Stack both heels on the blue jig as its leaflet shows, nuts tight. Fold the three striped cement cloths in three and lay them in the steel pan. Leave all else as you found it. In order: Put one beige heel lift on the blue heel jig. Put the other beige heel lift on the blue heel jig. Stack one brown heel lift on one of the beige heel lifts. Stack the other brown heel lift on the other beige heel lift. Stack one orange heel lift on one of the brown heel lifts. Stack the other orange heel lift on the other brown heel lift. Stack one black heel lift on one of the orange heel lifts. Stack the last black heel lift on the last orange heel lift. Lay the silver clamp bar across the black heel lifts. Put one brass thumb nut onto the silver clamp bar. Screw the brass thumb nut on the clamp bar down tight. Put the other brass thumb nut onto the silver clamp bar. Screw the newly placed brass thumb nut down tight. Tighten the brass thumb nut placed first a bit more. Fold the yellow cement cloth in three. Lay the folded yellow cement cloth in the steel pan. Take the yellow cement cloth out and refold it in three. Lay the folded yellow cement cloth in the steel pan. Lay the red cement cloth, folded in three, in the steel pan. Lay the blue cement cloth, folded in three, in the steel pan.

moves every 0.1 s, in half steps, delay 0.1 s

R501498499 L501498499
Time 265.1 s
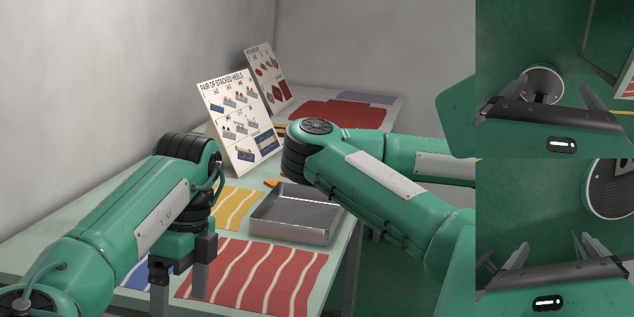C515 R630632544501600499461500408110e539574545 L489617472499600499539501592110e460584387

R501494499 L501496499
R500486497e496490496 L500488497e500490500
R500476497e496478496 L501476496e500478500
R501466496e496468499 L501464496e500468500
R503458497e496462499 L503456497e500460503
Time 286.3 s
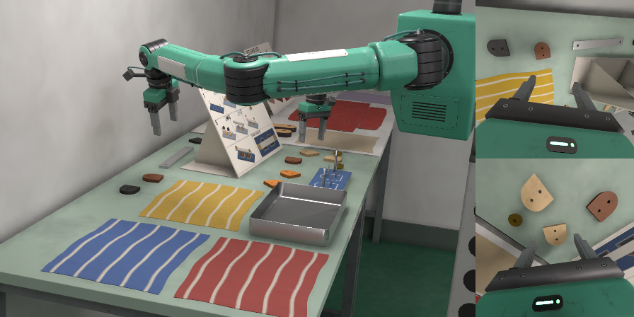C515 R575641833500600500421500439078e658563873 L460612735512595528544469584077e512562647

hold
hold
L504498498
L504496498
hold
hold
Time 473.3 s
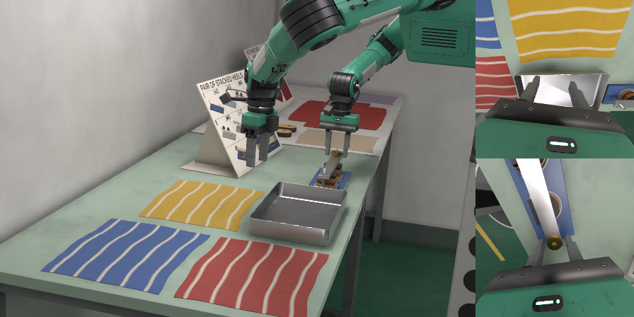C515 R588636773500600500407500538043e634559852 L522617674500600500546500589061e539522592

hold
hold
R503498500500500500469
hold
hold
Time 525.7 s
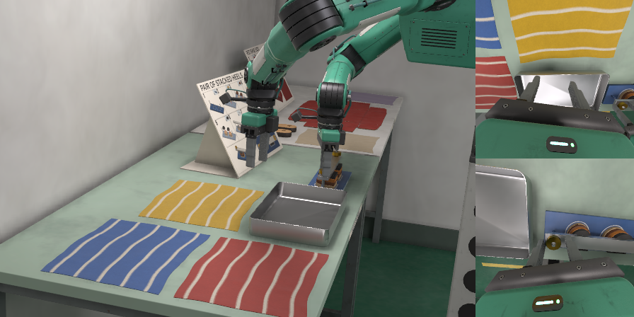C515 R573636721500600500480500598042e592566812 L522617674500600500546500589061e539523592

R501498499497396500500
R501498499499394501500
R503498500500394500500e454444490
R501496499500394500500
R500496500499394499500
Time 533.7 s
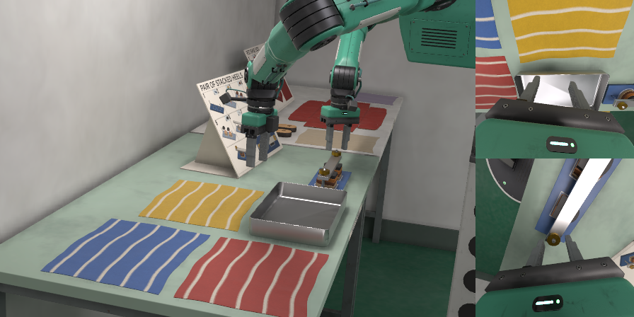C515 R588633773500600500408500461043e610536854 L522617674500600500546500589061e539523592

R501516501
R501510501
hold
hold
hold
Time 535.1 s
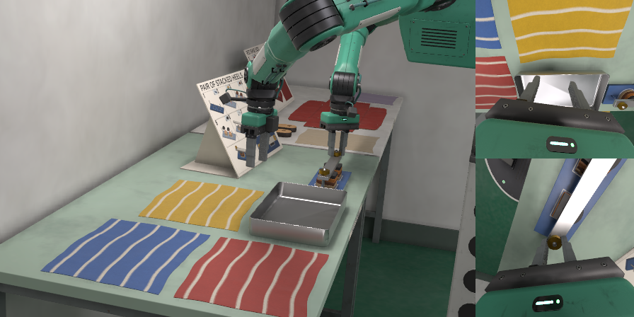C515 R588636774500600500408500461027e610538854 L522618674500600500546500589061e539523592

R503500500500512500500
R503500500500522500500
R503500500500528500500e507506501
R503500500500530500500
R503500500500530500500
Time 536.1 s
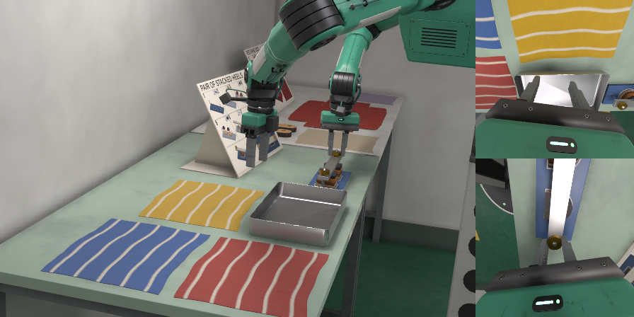C515 R588636774500600500400500499027e614542854 L522617674500600500546500589061e539522592

hold
hold
R501500501500512500500
R501500501500522500500
R501500501500534500500
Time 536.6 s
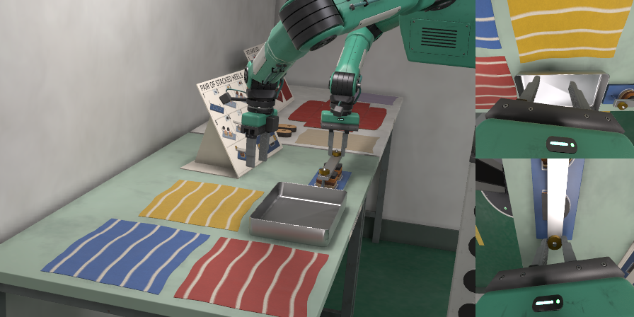C515 R588636774500600500400500509027e616543855 L522618674500600500546500589061e539522592

R501500501500544500500
R501500501501550501500
R501500501501550501500
R501500501499550501500e517516500
R501500501499550501500
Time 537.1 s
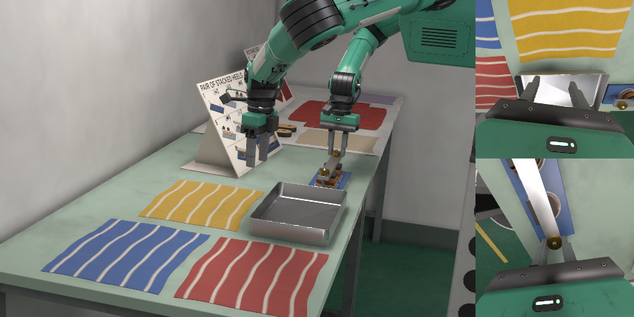C515 R588636773500600500410500545027e620547855 L522617674500600500546500589061e539522592

R501500501500550500500
R501500501501548501500
R501500501501540501500
R501500501500530500500
R501500501499516501500
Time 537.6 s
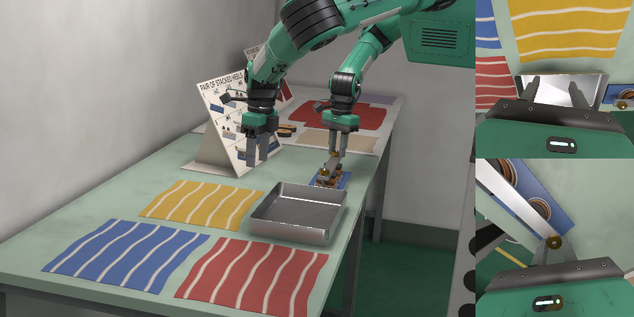C515 R589636773500600500435500576029e625551854 L522617674500600500546500589061e539523592

hold
hold
R500500503501508501500
R500500503501516501500
R500500503500526500500
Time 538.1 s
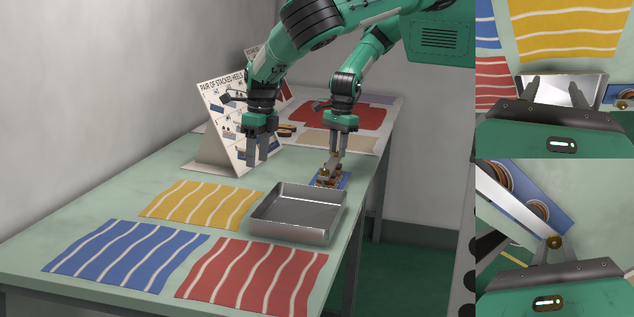C515 R589636773500600500442500581029e627552854 L522617674500600500546500589061e539523592

R500500503500534500500
R500500503501536501500
R500500503501536501500
R500500503500538500500e508508497
R502500504500538500500
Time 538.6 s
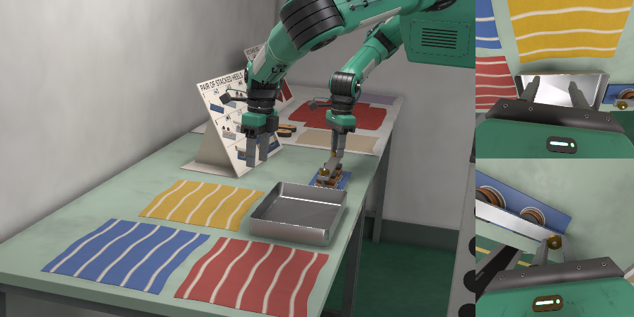C515 R589636773500600500469500595027e630556854 L522617674500600500546500589061e539523592

R502500504501540501500
R500500506501538501500
R500500506501532501500
R500500506501524501500
R500500506501514501500
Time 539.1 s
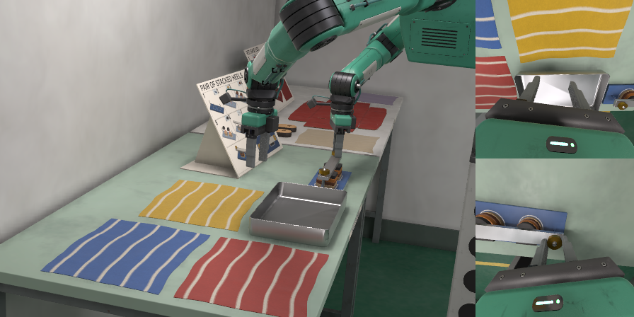C515 R589636773500600500501500600029e633559853 L522618674500600500546500589061e539523592

hold
hold
R500500506500500500514
hold
R502500504
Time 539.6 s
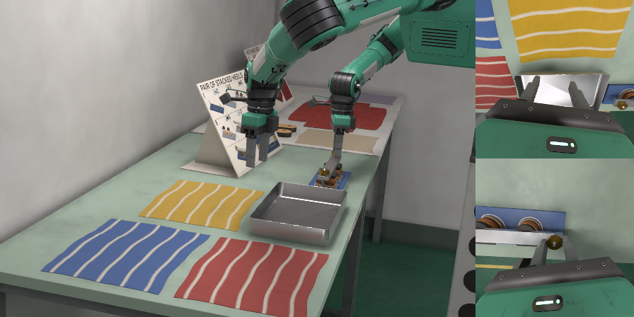C515 R588636774500600500503500600043e634559853 L522618674500600500546500589061e539523592

hold
hold
hold
hold
hold
hold
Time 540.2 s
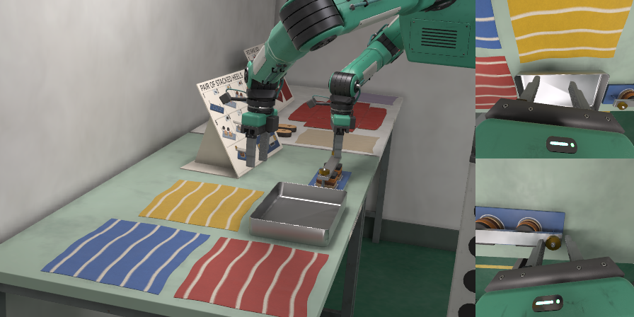C515 R588636774500600500503500600043e634559853 L522617674500600500546500589061e539522592

hold
hold
R501500499
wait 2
R503498500
hold
R503496500
R503490500
R500476503
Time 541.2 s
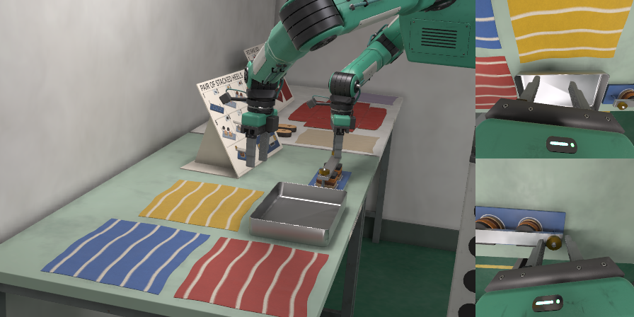C515 R588636773500600500503500600043e634559853 L522617674500600500546500589061e539522592

R497460506501502501500
R489450514501504501500
R477446528500508500500
R463448545499512499500e495460523
R449458559500516500500e495458523
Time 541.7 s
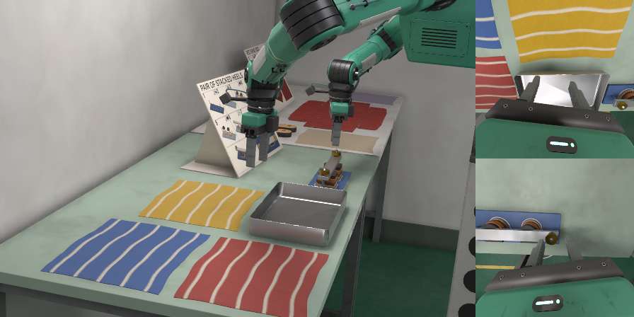C515 R585626777499600500506500600043e633554855 L522617674500600500546500589061e539522592

R438464568500518500500
R437466570500518500500
R437466570500520500500
R437466572500520500500
R440468570499518501500
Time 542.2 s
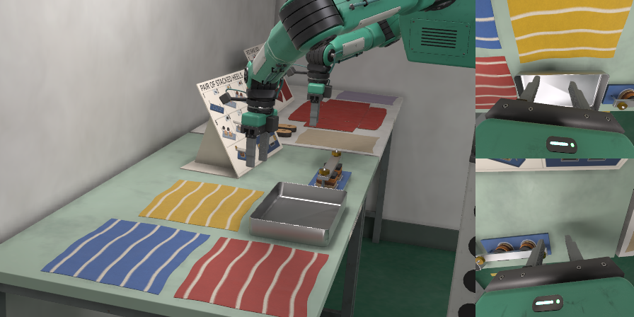C515 R568616796500600500524500597043e633543861 L522617675500600500546500589061e539522592

R444470562500518503500
R455476551501516501500
R468482536500510500500
R484488520500504500500
R495494509501502501500
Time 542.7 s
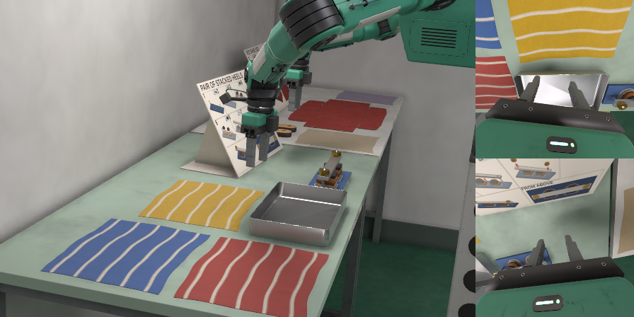C515 R555610810500600500537500593043e631540863 L522617675500600500546500589061e539522592

hold
hold
hold
L501498501
L503498503 B500501500
L504498504 B500502501
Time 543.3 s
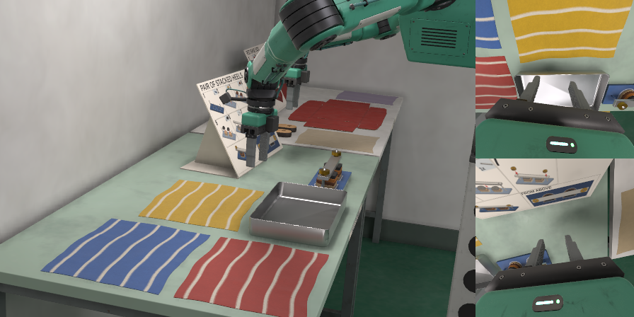C515 R554610810500600501537500593043e631540862 L522617675500600500546500589061e539522592

L506498505 B500503501
R501498499 L504500507 B500504501
L505500510 B501505501
L506498511 B501505501
L507498513500502500500 B500505501
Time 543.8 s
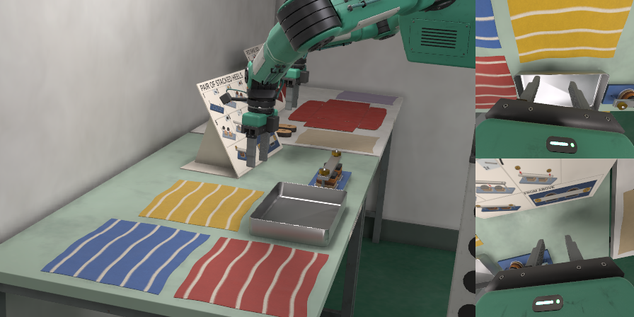C515 R553610808500600501537500593043e630540861 L522618675500600500546500589061e538523592

L507498515 B500506502
L510498515 B501508502
L509498517 B501509502
L508500518 B501509502
L509500520 B501509502
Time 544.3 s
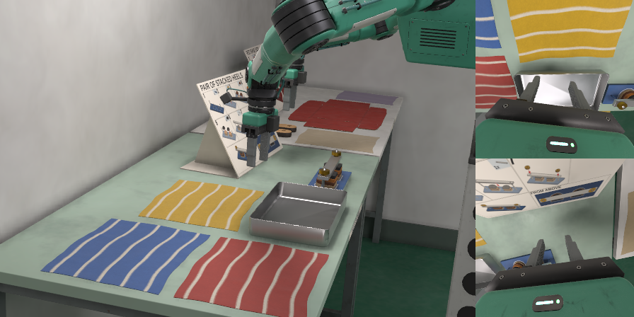C515 R551610804500600501536500593043e626540857 L522617675500600500546500589061e534525590

L512498522500502500500 B501510502
L511498524e484506523 B501511503
L512498525e481504526 B501512503
L511498524 B501512503
L512498525500502500500 B501513503
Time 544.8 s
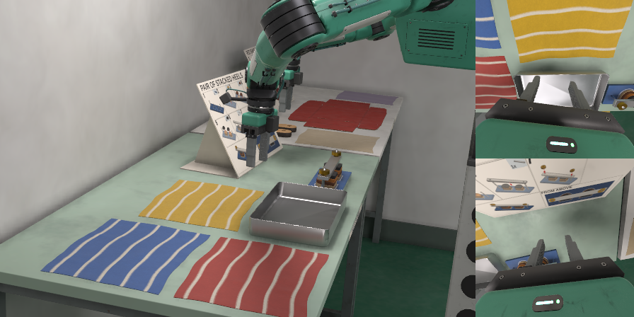C515 R547610798500600501535500594043e622540851 L522618675500600500546500589061e529527589

L514498529 B501513503
L514498529 B501513503
L514498532500502500500 B501514504
L514498532 B501515504
L514500532 B501515504
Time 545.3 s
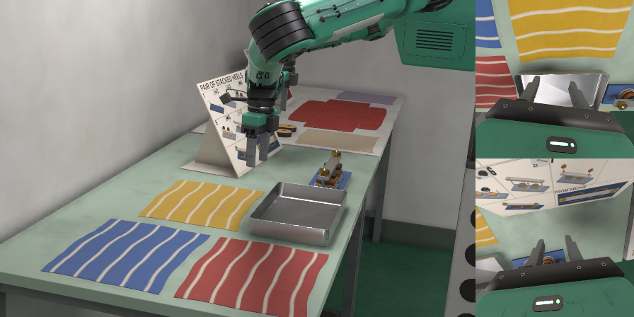C515 R543610790500600501534500594043e617540844 L522617675500600500547500588061e523530587

L514500532501502501500 B502516504
L515498534 B502516504
L515498534 B501516504
L517498535500502500500 B501516504
L518498539 B501517504
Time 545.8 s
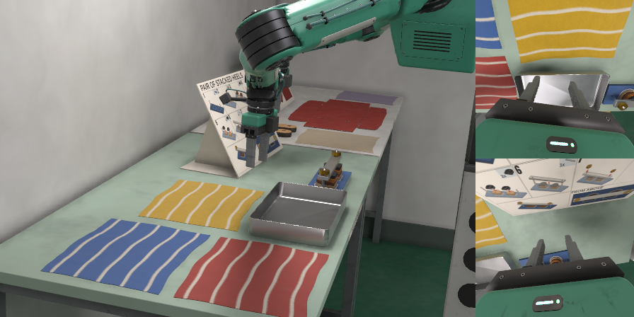C515 R537610781500600501533500594043e611540836 L522618674500600500546500589061e517534586

L515498536 B502517504
L514500535500502500500 B502518504
L515500536 B502518504
L517498538 B501518504
L518498536500502500500 B501517504
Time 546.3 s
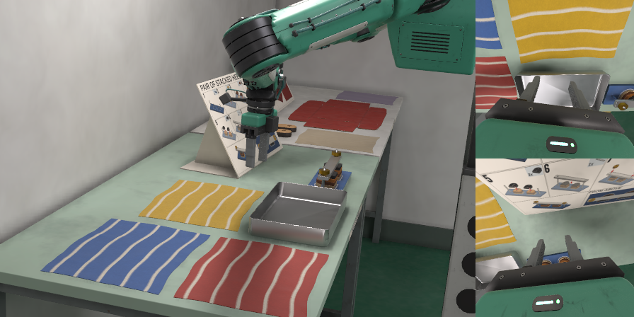C515 R532610771500600501531500595043e605540827 L522618674500600500546500589061e511537585

L518498536 B501517504
L517498538 B502518505
L515498539500502500500 B502518505
L515500536 B501518504
L517498535 B501517504
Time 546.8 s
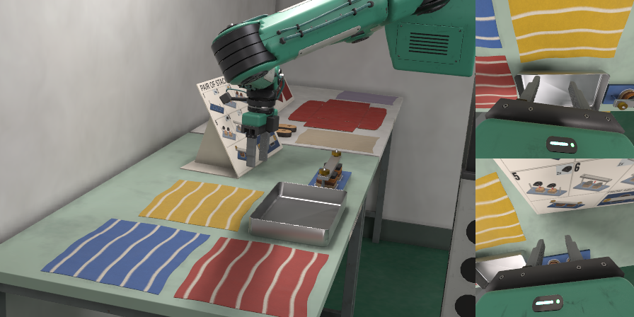C515 R527610762500600501530500595043e599540820 L522617674500600500546500589061e507540585

L518498536 B502517504
L515498536501502501500 B502517504
L515498536 B501517504
L515498534500502500500 B501517504
L515498534 B501517504
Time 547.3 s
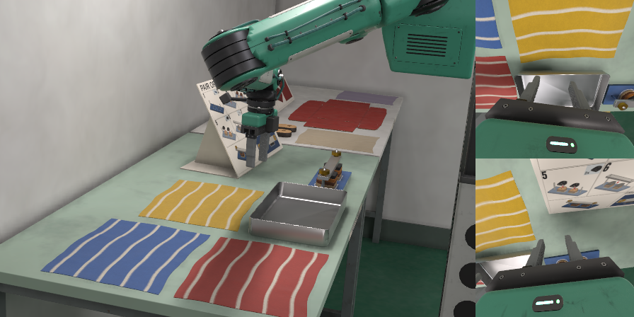C515 R522610751500600500528500596043e592540809 L522617674500600500546500589061e502544585

L515498534500502500500 B501516504
L515498534 B502516504
L514498532500502500500 B502516504
L512500531 B501515504
L514500529 B501514504
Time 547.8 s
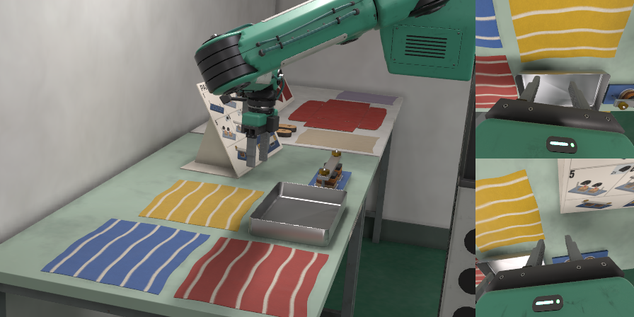C515 R517610741500600500527500596043e587540800 L521617673500600499546501589061e499546585

L516498529 B501514503
L512498528501502501500 B501514503
L511498527 B501513503
L512498525501502499500 B501512503
L511498524 B501512503
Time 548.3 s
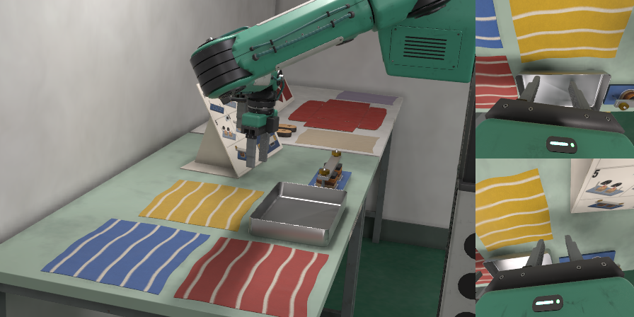C515 R514610734500600501526500597043e583540795 L522617673500600500546500589061e498547585

L511498524 B501512503
L510498521 B501511503
L512498519500502500500 B501510503
L509498517 B501509502
L509498517 B501509502
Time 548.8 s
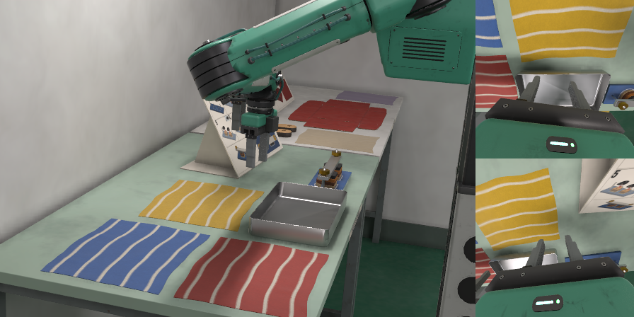C515 R510610727500600501525500597043e580540788 L522617673500600500546500589061e497548585

L507498515 B501508502
L507498513 B501507502
L506498511 B500506501
L506500511 B500506501
L506500508501502501500 B501505501
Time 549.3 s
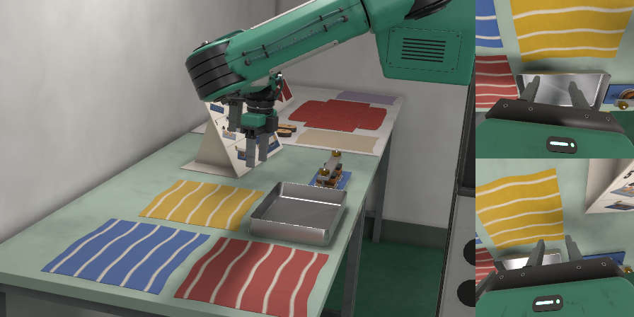C515 R508610722500600500524500597043e577540784 L522617673501600500546500589061e496549585

L506498505 B501504501
L503498506 B500503501
L504498504 B500503501
L504498501
L503498500
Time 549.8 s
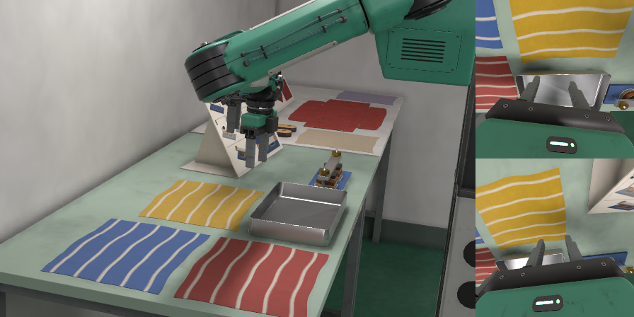C515 R507610720500600500524500597043e576540782 L521617673500600500546500589061e496549584

hold
hold
hold
hold
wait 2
Re497506500 Le497504500
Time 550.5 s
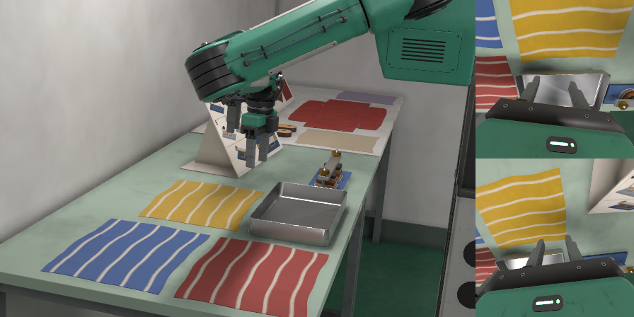C515 R507610720500600500524500597043e576540782 L522617673500600500546500589061e496549585

R501496499e496510502 L501496499e496508502
Re496514502 Le494512500
Re496516502 Le494512500
Re496518502 Le494516500
R503496497e494520503 Le493518502
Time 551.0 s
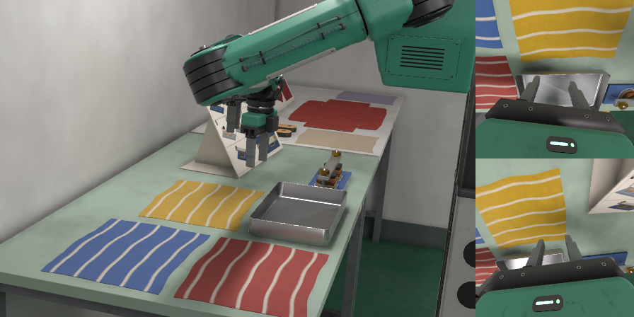C515 R507610720500600500524500597043e576543783 L521617673500600500546500589061e495551585

Re494524503 Le492520500
R501496496e494526503 Le490522502
Re494528503 Le490522502
Re494528503 Le492524503
Re494528503 Le492524503
